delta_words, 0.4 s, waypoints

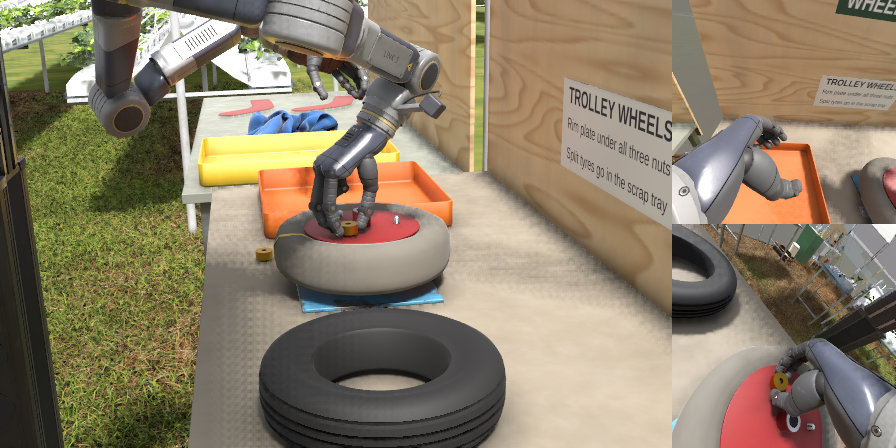R 4 348 1150, -1 100 0, -89 -1 -47, 23, tips 17 27 124, 25 66 126, 6 65 126, -11 42 56, -22 42 51. L 6 218 1563, 30 73 -61, -92 6 -38, 63, tips 15 -8 124, 21 -86 125, 4 -86 125, -12 -87 122, -28 -89 109. Base. Camera 457, -1 29 96, 100 3 0

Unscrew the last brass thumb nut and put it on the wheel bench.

R right 1 down 1 near 2 tipnear 1 cw 48 open 13t499494500i499507500m500507500r500499503l501498505 L right 0 tipaway 0 open 1t500500500i500500500m500500500l500500500 B500500500
